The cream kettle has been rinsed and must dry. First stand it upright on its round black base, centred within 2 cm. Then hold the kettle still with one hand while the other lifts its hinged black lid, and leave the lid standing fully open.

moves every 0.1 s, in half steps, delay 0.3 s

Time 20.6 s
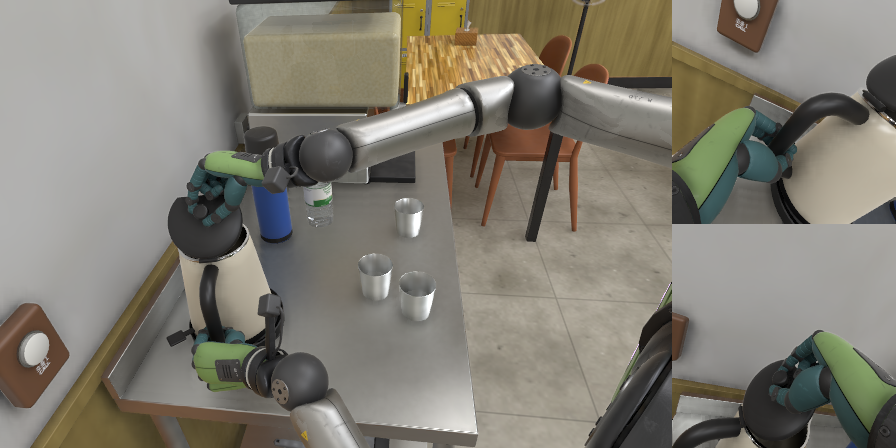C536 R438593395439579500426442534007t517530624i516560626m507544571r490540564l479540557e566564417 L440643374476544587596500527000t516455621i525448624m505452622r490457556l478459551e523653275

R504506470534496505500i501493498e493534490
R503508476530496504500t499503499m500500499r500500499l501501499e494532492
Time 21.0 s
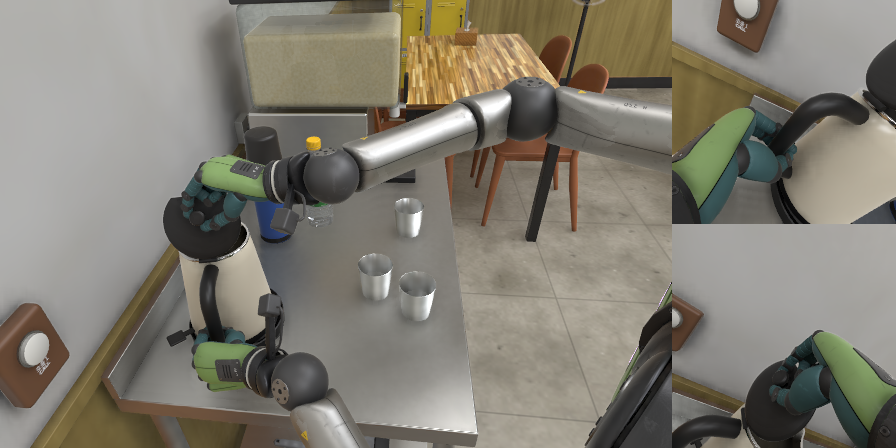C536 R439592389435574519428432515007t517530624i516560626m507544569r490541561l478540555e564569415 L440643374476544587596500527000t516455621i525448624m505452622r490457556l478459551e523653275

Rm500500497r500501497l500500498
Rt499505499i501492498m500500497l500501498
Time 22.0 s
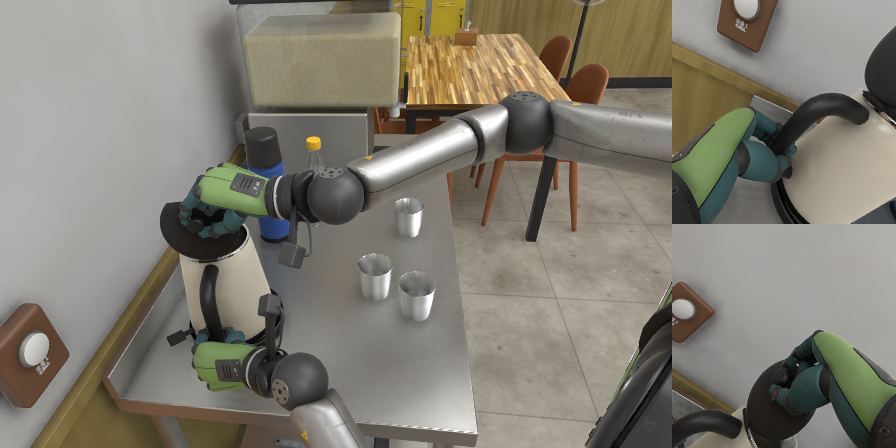C536 R439592385432568529429429501006t517530624i516559626m506544566r490542558l478541553e563573414 L440642374476544587596500527000t516455622i525448624m504452622r490457556l478459551e523653275

R505498497t500497500i500502500 L501498498t500501500i500498500m500498500
R510492495t499494500i499507499m499500502r500500501l500500501 Lt499506501i501493500m500492501r500501501l500501501
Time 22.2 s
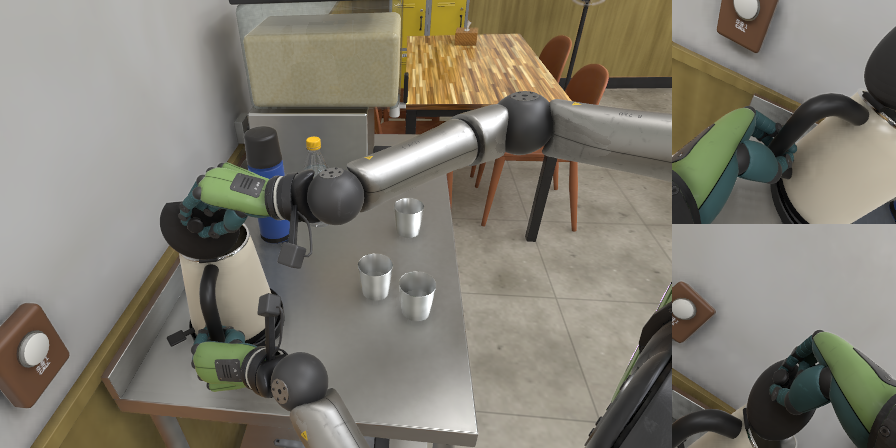C536 R439592385433568529429429501007t517530624i515560626m507544565r490542558l479541553e563573414 L440642374476544587596500527000t516457622i525447625m505452622r490457556l478459551e523652275

R515484490498500499500t499488500i500514499m499500504r500498503l500500503 L501498496t499515502i500487500m500482502r500503503l501502503
R518476487494500498500t499489501i500517499r500499506l501498505 L501498496t499521502i499483500m501478502r500502506l501502505
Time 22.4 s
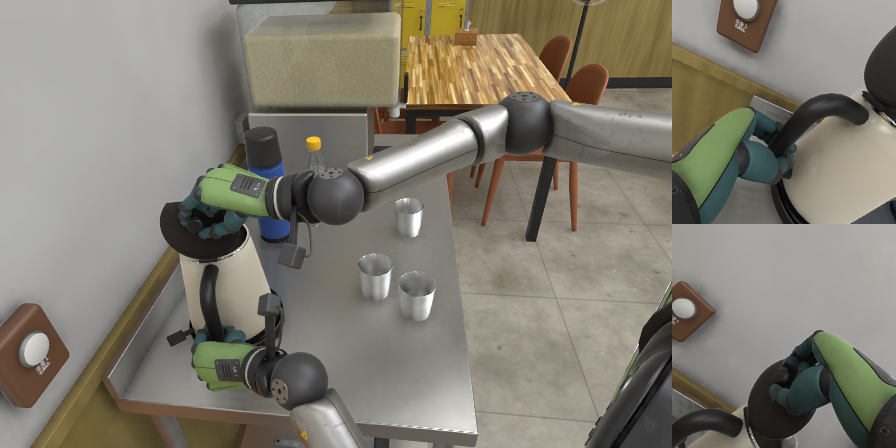C536 R439592385433568529429429501008t517530624i515562626m507544564r490542557l478542552e563574414 L440642374476544587596500526000t517458622i525446625m505451622r490457556l478459551e523652275

R523472486492500498500t499494501i500510500m500499507r500499505l500499503 L502496494t499522502i499482501m501479502
R522470488488500499500t499498500i500502500m500500506r500500504 L503494490i499487501r500500503
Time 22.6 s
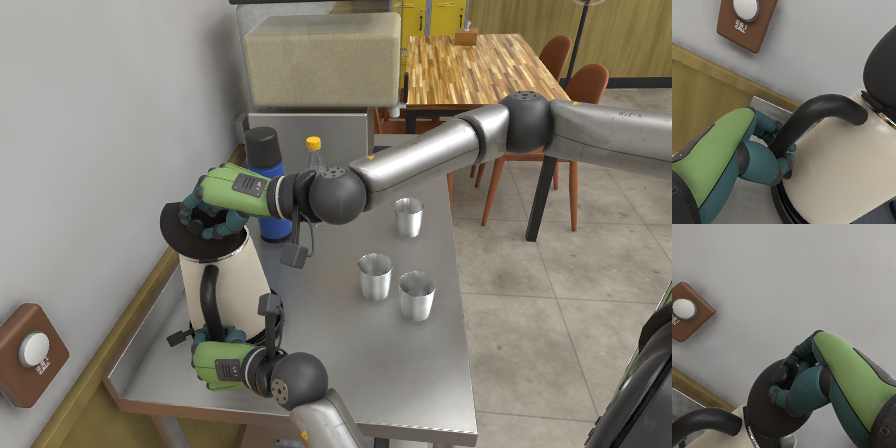C536 R440592385433568529429430501012t517527624i515564626m507544564r490542558l478542552e564573414 L440642374476544587596501526000t516460622i526444625m505448622r490458556l478459551e523652274

R520470489486500498500i500497501m500500505l500500502 L507490483m500493501r500500502l500500502
R518472488486500498500r500500502l501499503e508482509 L507488475i499497500r500500502
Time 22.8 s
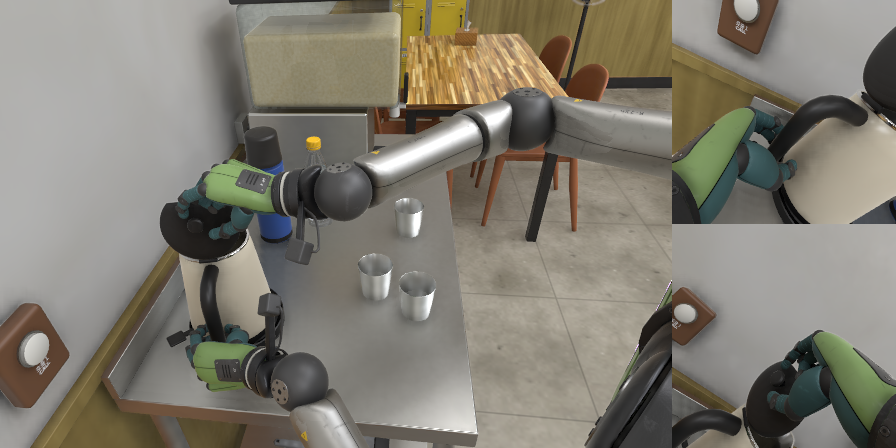C536 R442589383433569528429430502026t516519624i515575625m506544567r490540561l478541555e565572415 L441642373476544587596501526024t516472624i525433625m505433624r490460559l479461554e523652274

R517476490488500499500 L509482467r500500502l500500502
R514480494490500499500 L511478462r500500502e499494460
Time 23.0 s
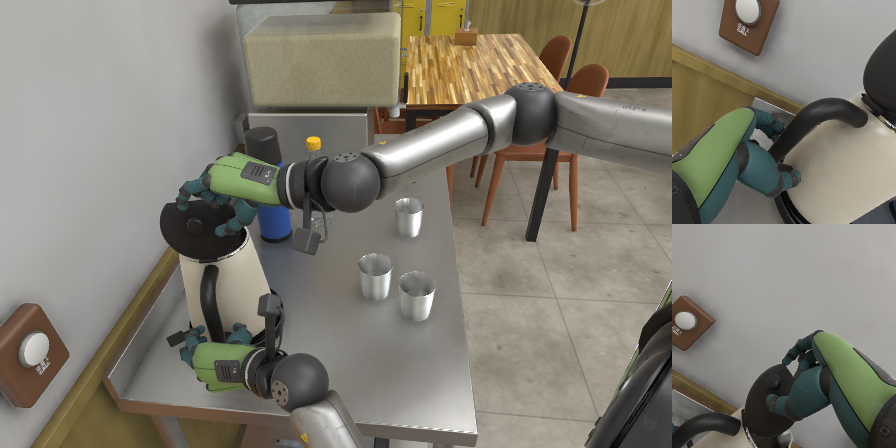C536 R445586382433570525428430505029t516517625i515579625m506543572r490540564l478540556e566571417 L441641372476544587596500526046t515484625i525423626m506422625r490460562l479461556e523652273

R510484493492500500500 L512478460r500500502l501500502e497492460
R508486494492500500500 L511478462
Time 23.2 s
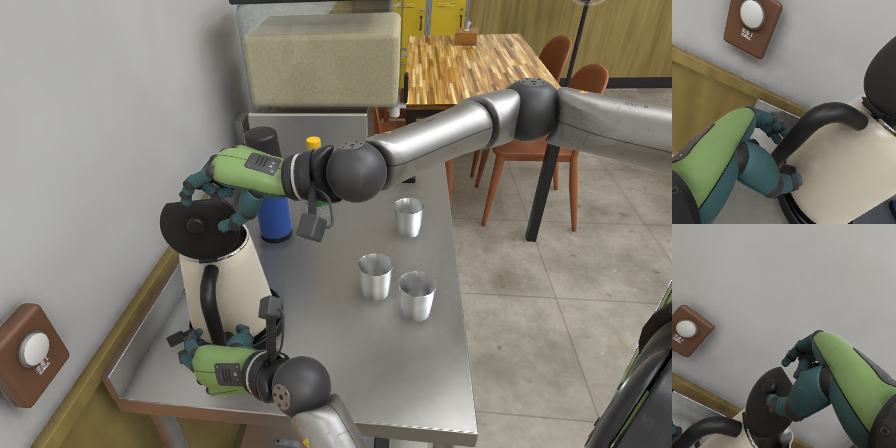C536 R447583380434572521428431509028t515517624i515577626m506544574r490540565l478540558e566569418 L442640370476544587596501526051t515486625i524420626m506420625r490460563l478461557e523652271

R507488496494500498500 L510482465r500500501
R507490498496500499500 L508484471
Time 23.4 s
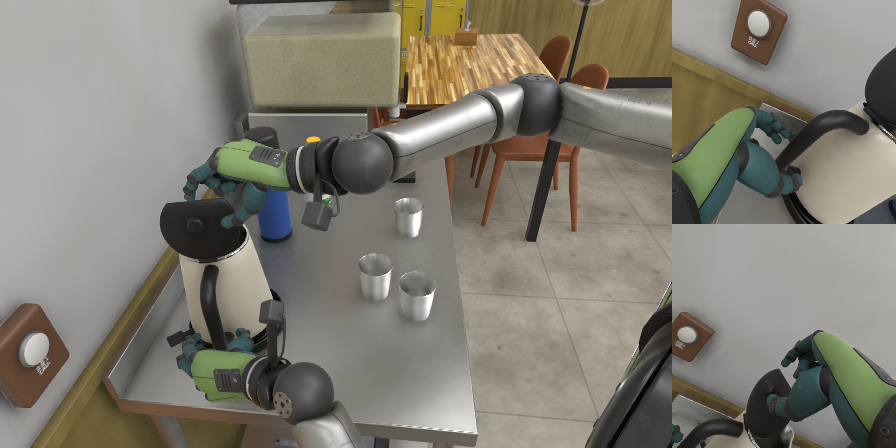C536 R448581379434573518428432512028t515517624i515576626m506544574r490540566l479539559e567568418 L443637366476544587596501526052t515487625i524420626m506420626r490460564l478461558e523652267

L505492483
L502498494
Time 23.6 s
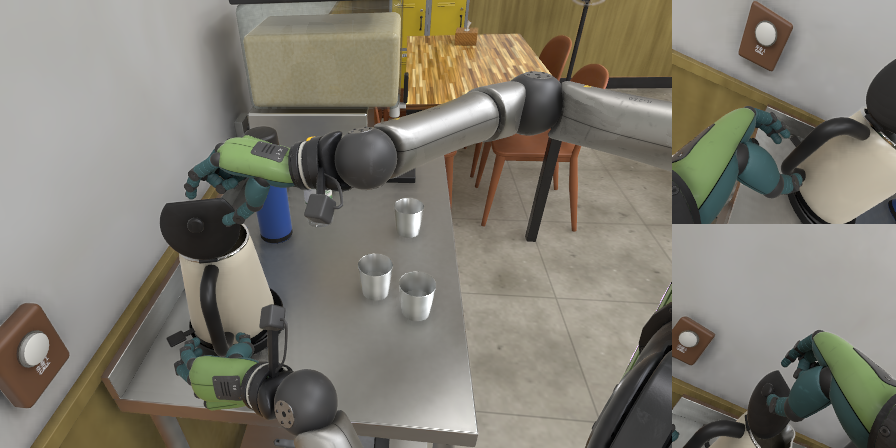C536 R449579378434573516428432514028t515517624i515576626m506544574r490540566l479539559e568568419 L444635361476544587596500526052t515487625i524420626m506420626r490460566l479461559e524651262

hold
hold
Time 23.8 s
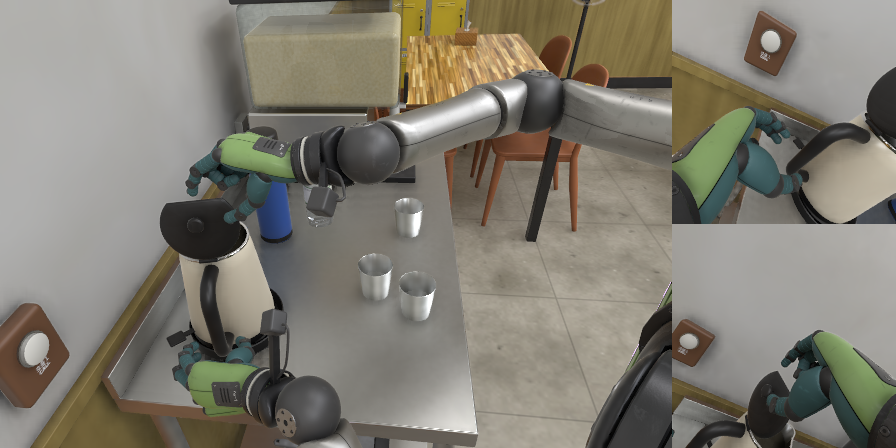C536 R450578378434574515428433515028t515517624i515576626m506544574r490540566l479539559e568567419 L445633358476544587596501526052t515487625i524420626m506420626r490460566l479461560e524650259

hold
hold
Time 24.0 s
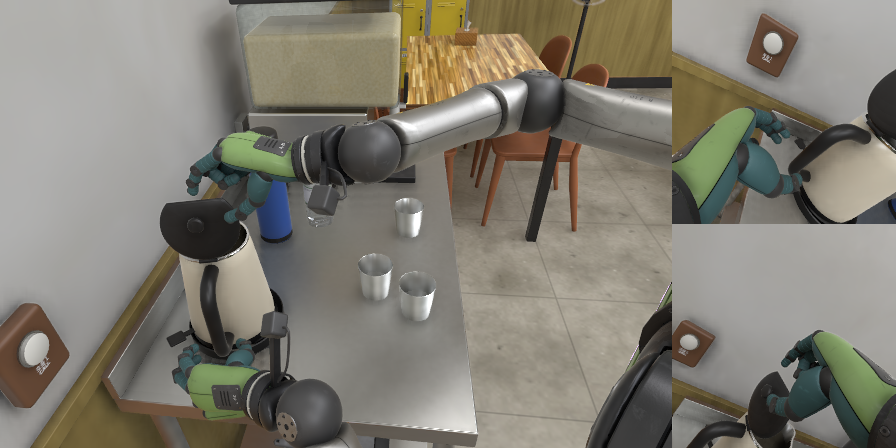C536 R450578378434574515428433515028t515517624i515576626m506544574r490540566l479539559e568567419 L445633357476544587596500526052t515487625i524420626m506420626r490460566l479461560e524650259

hold
hold
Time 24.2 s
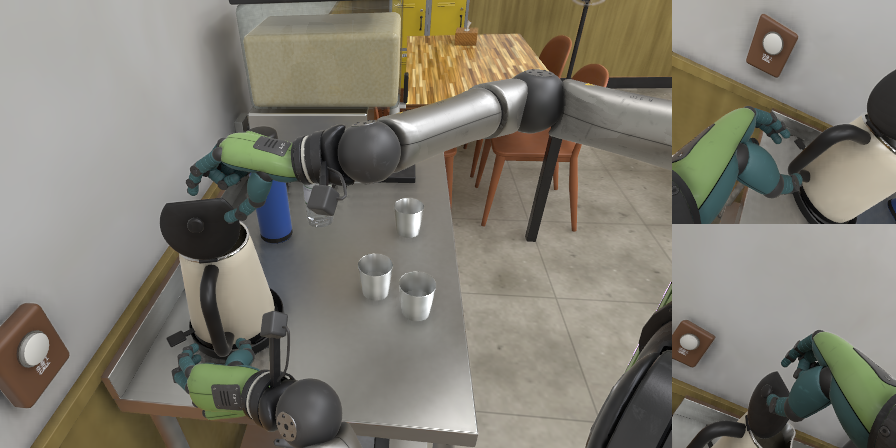C536 R450578378434574515428433515028t515517624i515576626m506544574r490540566l479539559e568567419 L445633357476544587596500526052t515487625i524420626m506420626r490460566l479461560e524650259

hold
hold
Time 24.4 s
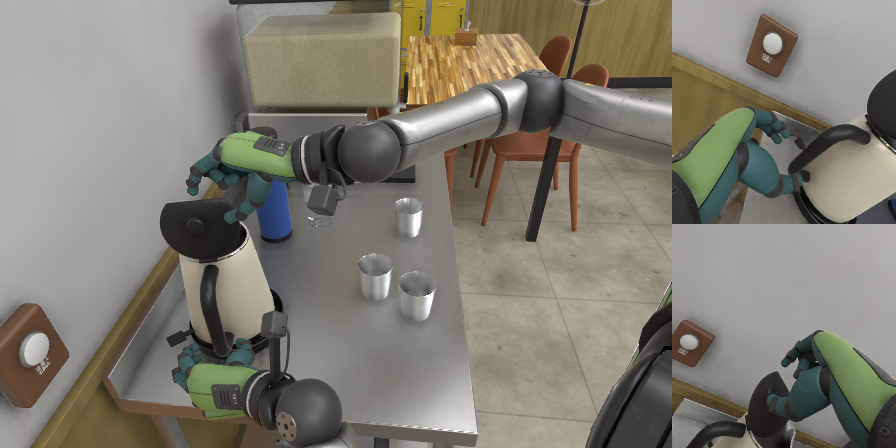C536 R450578378434574515428433515028t515517624i515576626m506544574r490540566l479539559e568567419 L445633357476544587596501526052t515487625i524420626m506420626r490460566l479461560e524650259

hold
hold
